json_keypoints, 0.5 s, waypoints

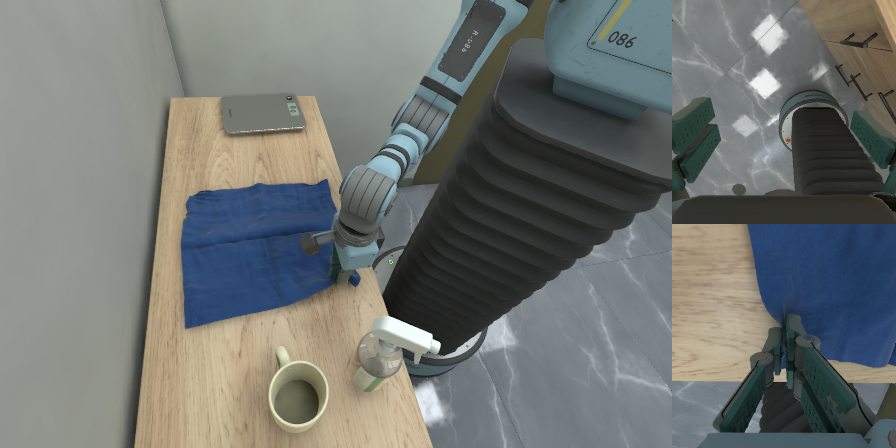R 412 -267 834, -1 -1 -100, -75 -66 2, 2. L 552 212 1004, 0 0 -100, 0 -100 0, 120. Camera 716 -206 1374, -59 -18 -79, -44 89 13
{"right": {"points": [413.5, -265.2, 953.6, 420.7, -259.5, 833.5, 404.0, -274.2, 833.8]}, "left": {"points": [552.4, 211.6, 1124.2, 552.3, 141.6, 1004.2, 552.2, 281.6, 1004.2]}}

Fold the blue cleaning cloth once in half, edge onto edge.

{"right": {"points": [411.9, -267.2, 974.0, 418.5, -260.7, 853.8, 401.7, -275.5, 854.2]}, "left": {"points": [551.8, 212.0, 1124.4, 551.8, 142.1, 1004.4, 551.6, 282.1, 1004.4]}}
